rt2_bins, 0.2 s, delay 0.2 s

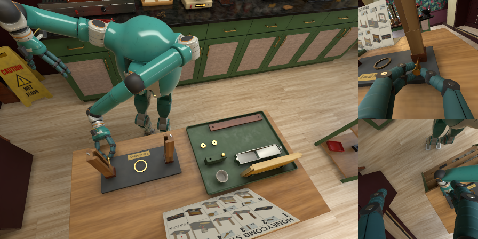R 344 -306 1207, 0 0 -100, 0 100 0, 126, tips 0 -75 146, 12 74 147, -12 74 147. L 559 -55 903, 78 54 -31, 47 -84 -27, 7, tips 0 12 146, 12 -14 147, -12 -11 147. Base. Camera 794 301 1742, -53 -5 -85, -19 98 6

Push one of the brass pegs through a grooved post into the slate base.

0 128 128 128 128 128 128 0 128 128 128 128 128 128 128 128 128 135 131 126 129 126 127 255 128 128 128 128 128 128 128 128 128 128 128 128
